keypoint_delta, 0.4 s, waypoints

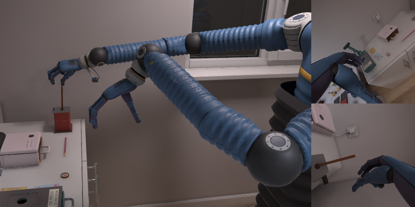R -441 567 1565, -57 76 32, -78 -38 -50, 33, tips 15 17 145, 23 65 142, 6 66 142, -9 31 71. L -107 495 1013, 0 100 0, 98 0 20, 116, tips 15 27 139, 23 -111 142, 6 -111 142, -11 -111 137. Camera 1579, 1 39 92, 100 -3 0

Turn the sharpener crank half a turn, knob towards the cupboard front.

R476551530541536416538538444t500500500i500500500m500500500r500500500 L500500500500500500500500500
